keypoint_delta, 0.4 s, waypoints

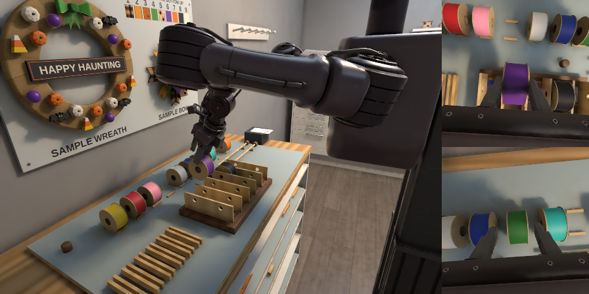R -116 393 1018, -36 91 21, 50 0 87, 60. L -77 338 762, -37 91 21, 50 0 87, 40. Base. Camera 527, -1 37 93, 100 3 0

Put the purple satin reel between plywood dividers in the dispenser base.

R497504506498500500499500500 L525512491495501491505501508 B500500500
